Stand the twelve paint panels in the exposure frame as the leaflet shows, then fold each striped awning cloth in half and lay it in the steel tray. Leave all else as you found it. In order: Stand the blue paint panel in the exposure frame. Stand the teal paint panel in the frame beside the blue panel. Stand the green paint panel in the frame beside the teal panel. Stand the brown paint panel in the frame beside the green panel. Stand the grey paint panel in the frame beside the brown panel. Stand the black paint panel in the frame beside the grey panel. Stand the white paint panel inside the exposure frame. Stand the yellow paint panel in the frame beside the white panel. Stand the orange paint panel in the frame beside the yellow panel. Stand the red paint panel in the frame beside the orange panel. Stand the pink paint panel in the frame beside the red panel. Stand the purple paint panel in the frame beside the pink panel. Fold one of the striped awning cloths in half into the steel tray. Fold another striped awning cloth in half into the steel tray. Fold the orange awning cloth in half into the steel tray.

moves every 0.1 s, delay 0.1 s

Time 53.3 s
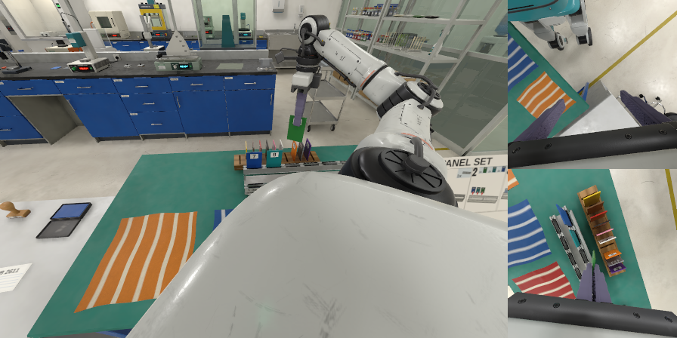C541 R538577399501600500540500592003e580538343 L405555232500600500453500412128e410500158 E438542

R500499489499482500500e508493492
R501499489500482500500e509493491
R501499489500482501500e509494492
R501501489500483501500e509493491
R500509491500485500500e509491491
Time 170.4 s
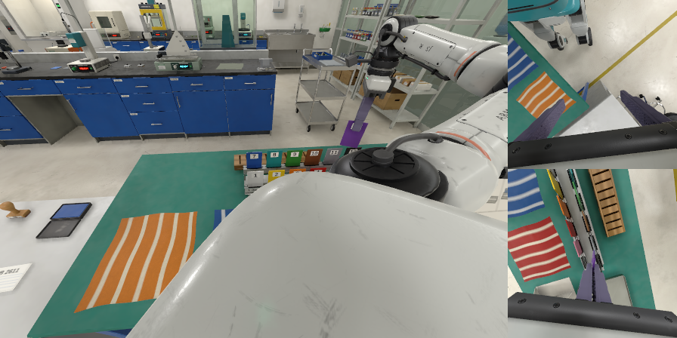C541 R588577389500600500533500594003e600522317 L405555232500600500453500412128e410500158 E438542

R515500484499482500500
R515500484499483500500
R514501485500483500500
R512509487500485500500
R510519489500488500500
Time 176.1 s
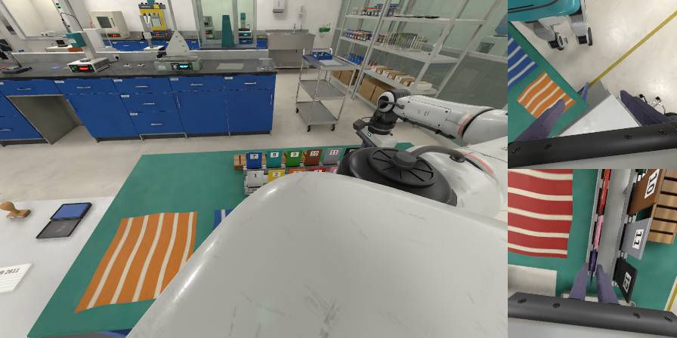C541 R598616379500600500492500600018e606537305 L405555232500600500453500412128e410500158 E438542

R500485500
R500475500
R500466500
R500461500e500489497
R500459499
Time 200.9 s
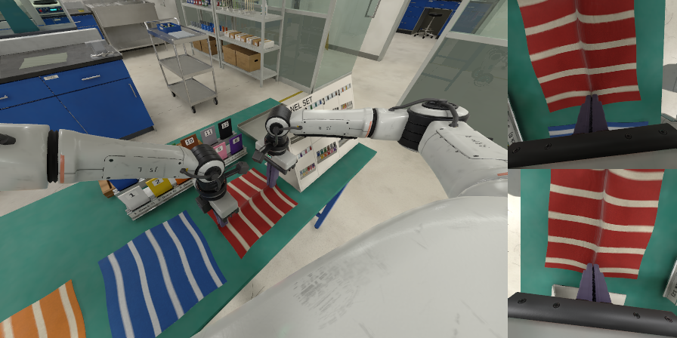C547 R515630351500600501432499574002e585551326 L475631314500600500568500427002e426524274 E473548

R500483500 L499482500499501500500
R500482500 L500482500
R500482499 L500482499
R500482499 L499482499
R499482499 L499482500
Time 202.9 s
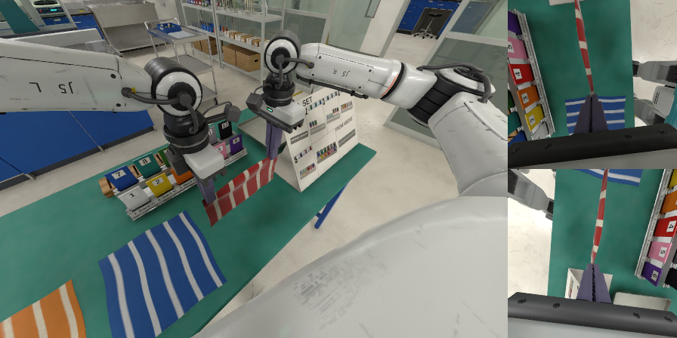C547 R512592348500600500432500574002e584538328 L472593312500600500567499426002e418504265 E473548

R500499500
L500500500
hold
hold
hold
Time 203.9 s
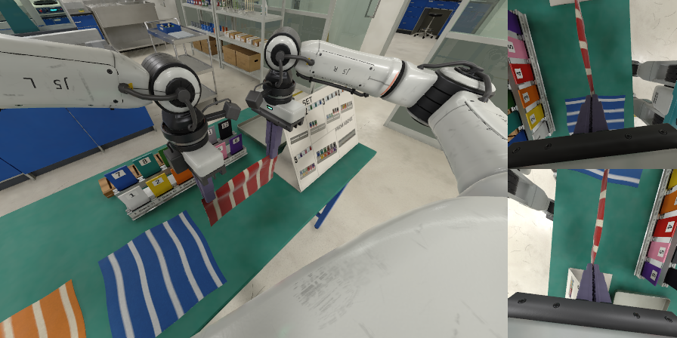C547 R512592348500600500432500574002e584537328 L472592311500600499567499426002e418503264 E473548

hold
R498494499 L498494499501500501500
R496488498501500501500 L496488497
R495481496502500501500 L494481496501499501500
R494476495502500502500 L493476495501499502500e498483489
R492473494502500502500 L492473494502500503500
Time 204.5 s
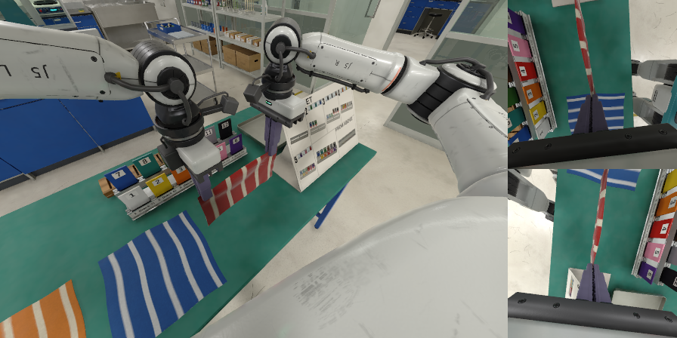C547 R511587347499600501432498574002e583536328 L471587310499600501567501426002e417500262 E473548

R491472493502500502500 L490472494502501503500
R489471493503501502500e495484501 L487472495503501503500
R487472492504502503500 L485472496504502503500
R486473492504503504500e497480499 L483473497504503504500
R486474492505504505500e495481499 L481474498504504505500
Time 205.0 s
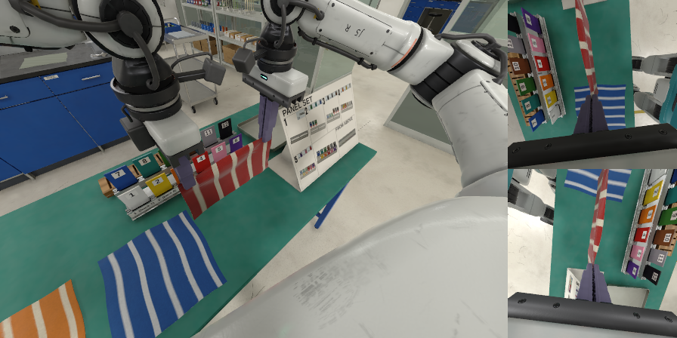C547 R505571344494600507434491574002e580528329 L465571308494600507566509425002e414491254 E473548

R485474492505505505500e493485500 L480474499505504505500
R485475492505505504500e491485500 L479474498506504505500
R485475492506504504500 L479474498506505504500
R484475491506504504500e492481498 L480474498505505504500
R484474491506504504500e492476496 L480474498505504505500
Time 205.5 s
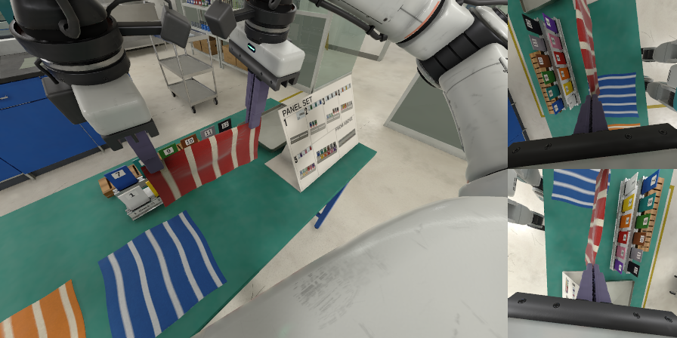C547 R497557339487598517441478578002e576519329 L454557306487598518558522422002e408484243 E473548

R485474491506504504500e491479496 L480475498506504505500
R485474491506504505500e489483497 L480475498506504504500
R484475492506505504500e487483497 L480474499506504504500
R484475492506505504500e488475492 L480474499506504504500
R485475492506504504500e490473490 L480475499506504504500
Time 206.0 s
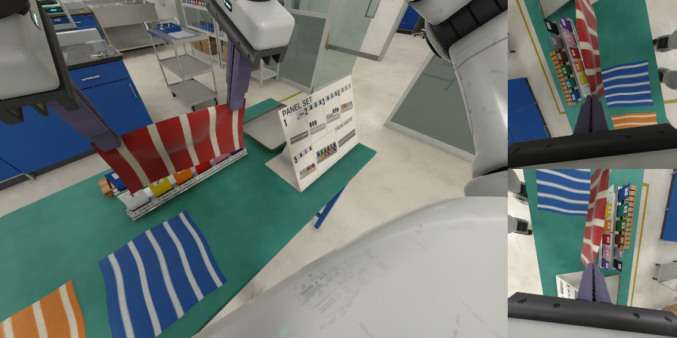C547 R489543334481594530450465579002e570508327 L443543305482594529550535421002e403481232 E473548

R486475492506504504500 L482476498506504504500
R486478492505504503500 L484478498505504503500
R489483494504503502500e489485493 L487483500504503503500
R492488496503502502500e494487492 L490488500503502502500
R496494498e498492495 L495493500502501501500
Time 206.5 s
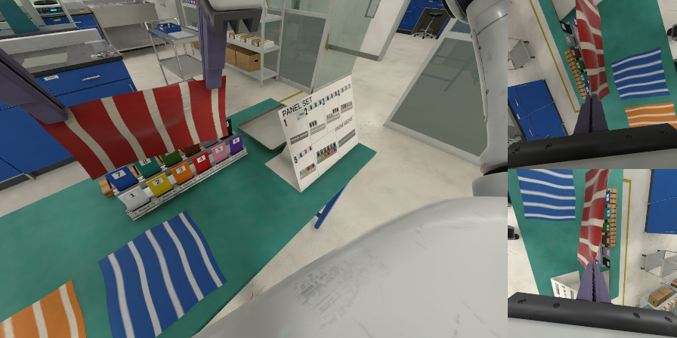C547 R481531330479589540458455579002e564496322 L433531305479589540542546421002e398481223 E473548

hold
hold
hold
hold
hold
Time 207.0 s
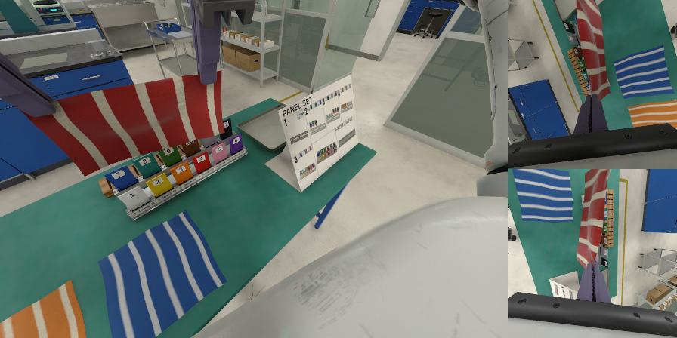C547 R480529329478588542460453578002e563494321 L432529305478588542541547422002e397481221 E473548

hold
hold
hold
hold
hold
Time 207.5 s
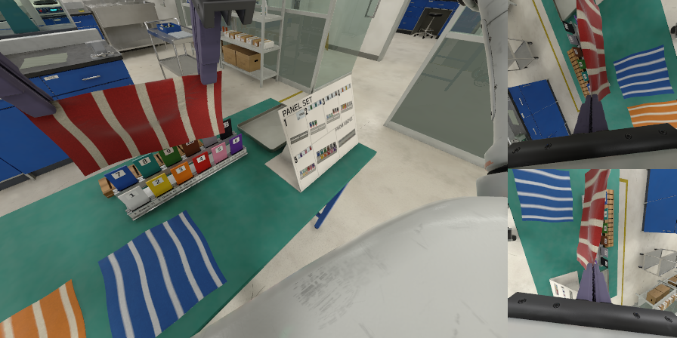C547 R480529329478588542459453578002e563494321 L432529305478588542541547422002e397481221 E473548

hold
hold
B500500496
B500500489
B500500481
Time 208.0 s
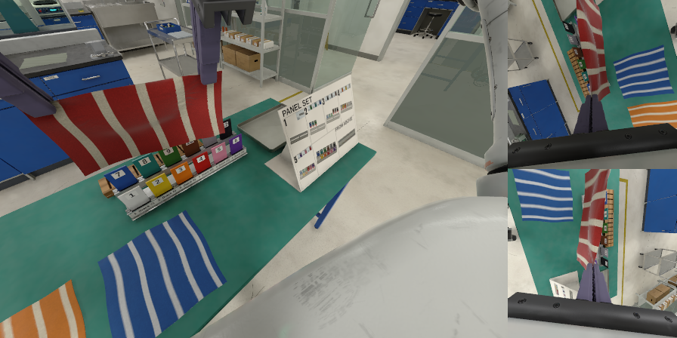C547 R480529329478588542459453578002e563494321 L432529305478588542541547422002e397481221 E473548

B500500473
R501499501 B500500466
L501500501 B500500459
R501500500 B500500452
B500500446
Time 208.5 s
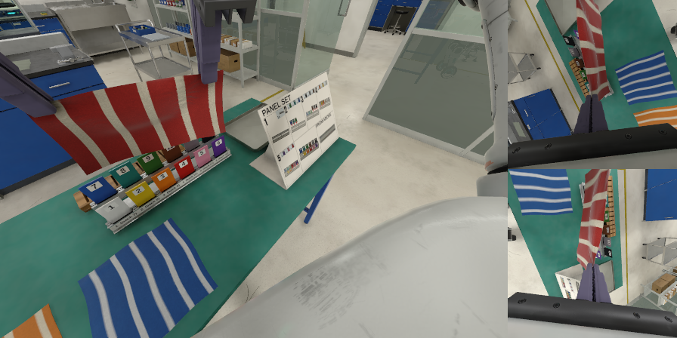C547 R480529329478588542459453578002e563494321 L432529305478588542541547422002e397481222 E473548

R501500500 B500500441
B500500436
B500500432
L501500500 B500500428
B500500424
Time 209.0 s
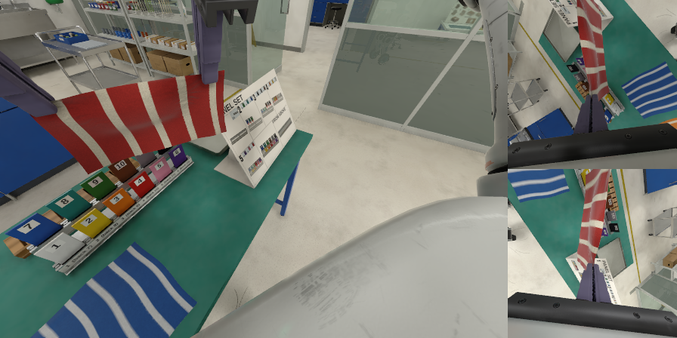C547 R481529329478588542459453578002e564494321 L432529305478588542541547422002e397481222 E473548

R501500500500501500500 B500500421
L500500500500501500500 B500500420
B500500419
B500500418
B500500418
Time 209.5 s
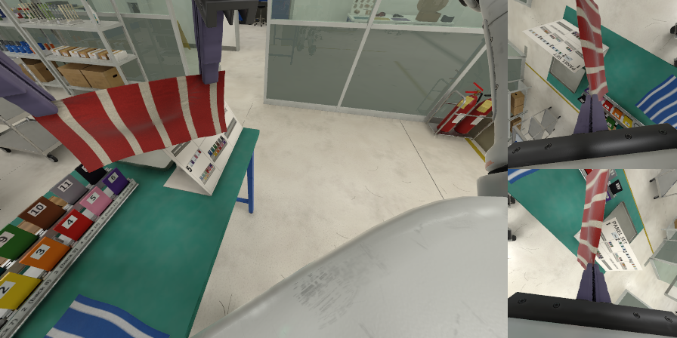C547 R481529329478588542460453579002e564494321 L432529305479588542540547421002e397481222 E473548

B500500419
B500500420
B500500423
B500500426
B500500430
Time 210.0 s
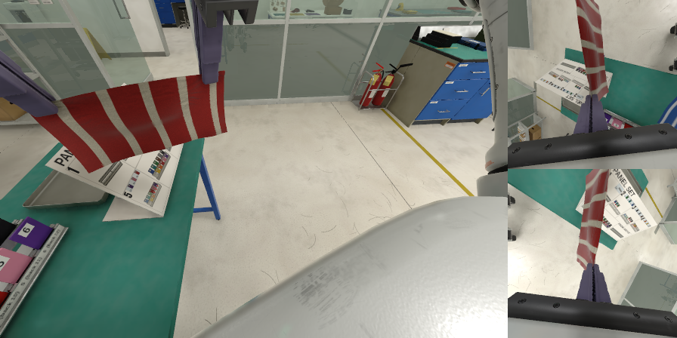C547 R481529329478588542460453579002e564494321 L432529305478588542540547421002e397481222 E473548

B500500434
R499500500 B500500439
B500500444
B500500450
B500500456
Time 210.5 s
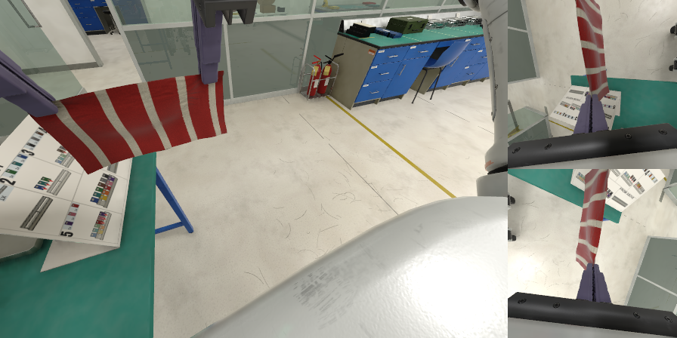C547 R480529329478588542460453579002e563494321 L432529305478588542540547421002e397481222 E473548

B500500463
L499500499 B500500470
B500500477
R499500499 B500500485
R499500499500500499500 B500500493
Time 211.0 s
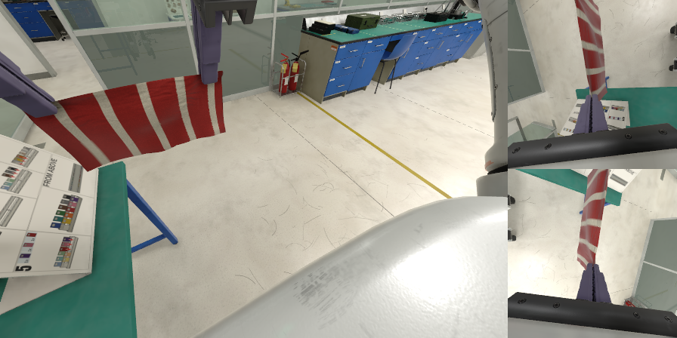C547 R480529329478588542460453579002e563494321 L432529305479588542540547421002e397481221 E473548

L499500499 B502500498
B508500500
B517500500
B526500500
R499501503 B533500500
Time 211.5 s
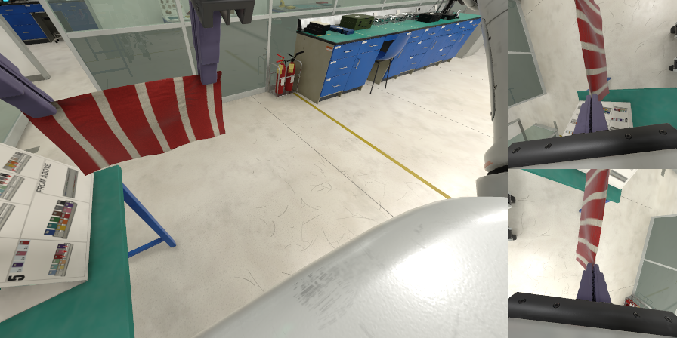C547 R480529329479588542460453578002e562494321 L432529305478588542540547422002e397481222 E473548

B540500500
B547500500
B553500500
R499501502500500500500 B558500500
B562500500
